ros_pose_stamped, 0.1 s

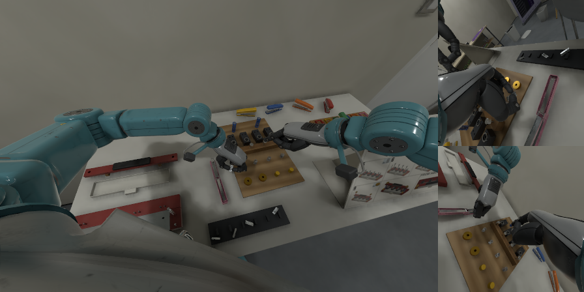R 451 -77 174, 6 8 -100, 49 86 10, 0, tips 24 81 91, 21 108 123, 7 44 74. L 390 59 78, -1 0 -100, -9 100 0, 0, tips 18 -35 106, 19 -55 108, 6 -44 63. Base. Camera 153 24 533, 56 20 -80, 33 -94 0
right_pose: {position: {x: 0.4514, y: -0.0766, z: 0.1736}, orientation: {x: 0.256, y: 0.965, z: 0.047, w: 0.017}}
right_gripper: {position: 0.0000}
right_thumb: {thumb_x: 0.0243, thumb_y: 0.0808, thumb_z: 0.0912}
right_index: {index_x: 0.0211, index_y: 0.1083, index_z: 0.1232}
right_middle: {middle_x: 0.0066, middle_y: 0.0440, middle_z: 0.0739}
left_pose: {position: {x: 0.3902, y: 0.0594, z: 0.0781}, orientation: {x: 0.044, y: -0.999, z: 0.001, w: 0.004}}
left_gripper: {position: 0.0000}
left_thumb: {thumb_x: 0.0179, thumb_y: -0.0349, thumb_z: 0.1061}
left_index: {index_x: 0.0187, index_y: -0.0552, index_z: 0.1076}
left_middle: {middle_x: 0.0064, middle_y: -0.0444, middle_z: 0.0633}
base: {forward: 0.0000, left: 0.0000, turn_left: 0.000}

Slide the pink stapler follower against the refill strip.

right_pose: {position: {x: 0.4343, y: -0.0605, z: 0.1836}, orientation: {x: 0.327, y: 0.944, z: 0.046, w: 0.020}}
right_thumb: {thumb_x: 0.0241, thumb_y: 0.0818, thumb_z: 0.0901}
right_index: {index_x: 0.0215, index_y: 0.1081, index_z: 0.1236}
right_middle: {middle_x: 0.0066, middle_y: 0.0440, middle_z: 0.0740}
left_pose: {position: {x: 0.4142, y: 0.0941, z: 0.0691}, orientation: {x: 0.127, y: -0.992, z: 0.001, w: 0.004}}
left_thumb: {thumb_x: 0.0180, thumb_y: -0.0390, thumb_z: 0.1038}
left_index: {index_x: 0.0191, index_y: -0.0512, index_z: 0.1055}
left_middle: {middle_x: 0.0064, middle_y: -0.0445, middle_z: 0.0633}
base: {forward: 0.0000, left: -0.0002, turn_left: 0.000}
